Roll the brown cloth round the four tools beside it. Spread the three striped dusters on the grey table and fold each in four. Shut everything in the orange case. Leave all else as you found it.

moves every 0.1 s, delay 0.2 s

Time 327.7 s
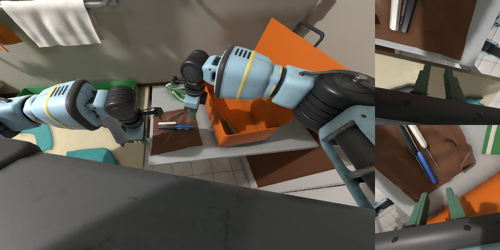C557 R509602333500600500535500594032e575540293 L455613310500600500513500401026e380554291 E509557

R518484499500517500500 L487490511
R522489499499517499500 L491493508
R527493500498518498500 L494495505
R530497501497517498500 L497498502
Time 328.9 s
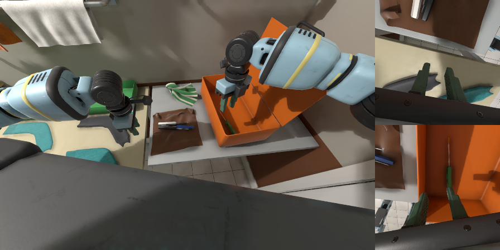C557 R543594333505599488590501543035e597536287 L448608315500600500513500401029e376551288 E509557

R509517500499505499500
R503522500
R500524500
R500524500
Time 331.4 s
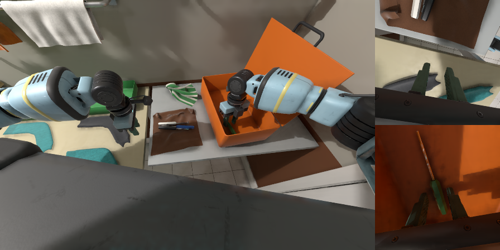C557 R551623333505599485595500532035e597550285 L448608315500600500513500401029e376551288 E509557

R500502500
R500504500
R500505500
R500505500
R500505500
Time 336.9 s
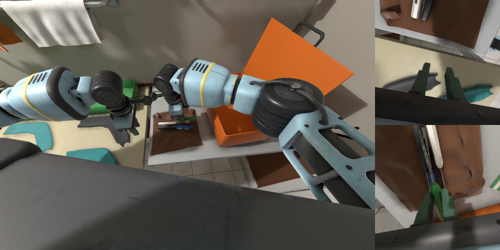C557 R494616333516599500497501600017e549547293 L448608315500600500513500401029e376550288 E509557

R499507500
hold
hold
R500500500
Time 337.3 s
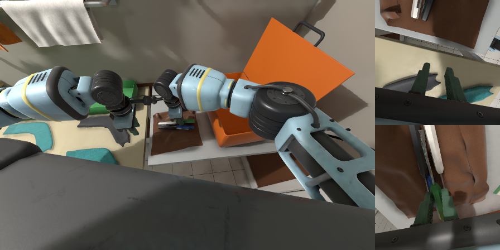C557 R494619334516599500497500600017e548548293 L448608315500600500513500401029e376550288 E509557

hold
R500501500
R500502500
R501504501
R501505501
R501505501
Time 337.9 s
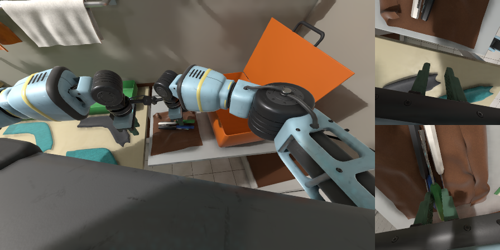C557 R494620334516599500497500600017e547549293 L448608315500600500513500401029e376550288 E509557

R501504501501500499500
R501504502
R501504501
R501504501
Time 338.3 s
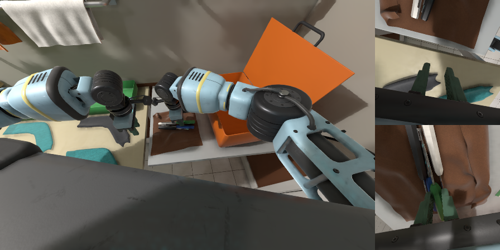C557 R494622334517599501497500600017e547550292 L448608315500600500513500401029e376550288 E509557

hold
R500501500
hold
hold
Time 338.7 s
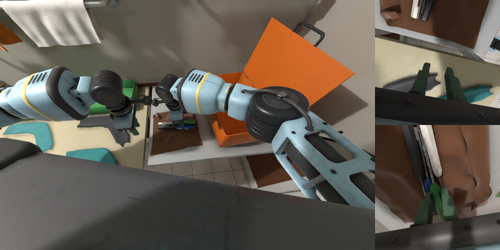C557 R494623335517599501497500600017e547551292 L448608315500600500513500401029e376550288 E509557

L500500502500496500503
R500500500500501500510 L501500504500492500504
R500500500500501501503 L501500506500488500500
L502500508500485500500
R500499500 L503499509500483500500
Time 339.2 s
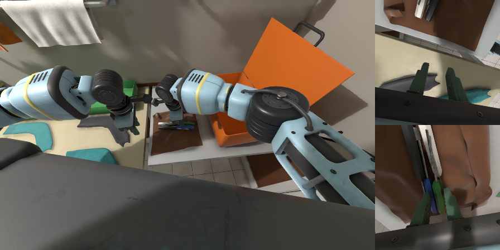C557 R494623334516599501497500600026e547551292 L448608317500600500524500403033e377551288 E509557

R500496500499500500509 L503499510500482500504
R499492500 L504500511500482500500
R499489501500500500508 L505501512500483500500
R499487501 L506501512500483500500e507499507
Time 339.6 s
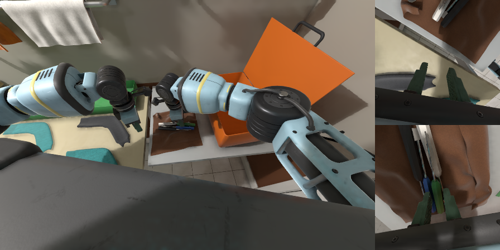C557 R494622334516599500498500600029e547550292 L449608321500600500548500412037e379552290 E509557

R500487502501502501500 L506501512500484500500
R501490503501507502500 L505501511501485499500
R503495505502512502500 L504501509502487499503
R503497506503515502500 L504501508502488499500
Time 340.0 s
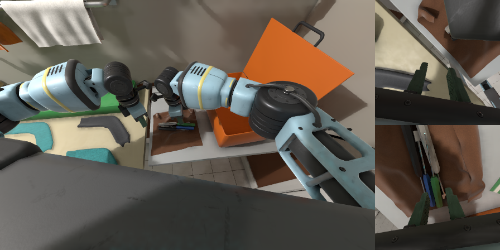C557 R494617335514599500502499600030e548548293 L452609326500600500568500427037e382552293 E509557

R503497506503516503504 L505501508502489499500
R504498506503517504500 L504501508502489499500
R504498507503517504503e509497501 L504500507503489499500
R504498507503517503500 L504500507503489499500
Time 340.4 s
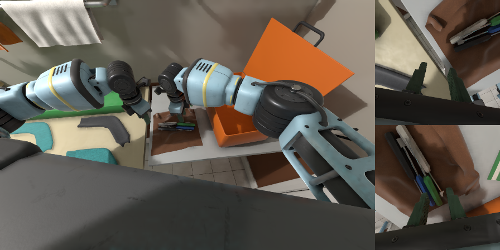C557 R496615338510599502526496596034e552548293 L453609330501600503580501440040e384553294 E509557

R504498507503517503500 L504501507502489499500
R504498506503517504500 L503501507502489499500
R504498507503517503500 L503501507502489499500
R504498507503516503500 L504501507502489500500
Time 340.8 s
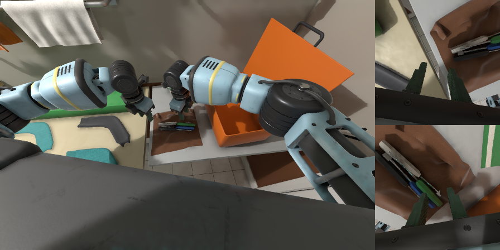C557 R497614341505600504550494586035e555547294 L455609333502600507589502454040e385554295 E509557

R504498506503516504503 L504501507502488500503
R504498506503517504500 L504500507502489499500
R505498507503517503500e507497501 L503501507503489499500
R504497507503517503500 L503501507503489499500
